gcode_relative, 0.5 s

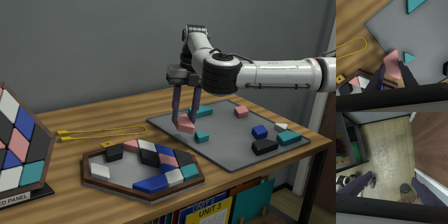R 484 -473 226, 0 0 -100, 0 -100 0, 128. L 414 473 81, 0 0 -100, -16 -99 0, 46. Base. Camera -821 1101 692, 83 -39 -39, -37 -92 11

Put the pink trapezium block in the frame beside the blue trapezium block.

T2 G91 G1 X-77.9 Y93.4 Z-0.5 A-0.3 B0.0 C20.7 S35.8
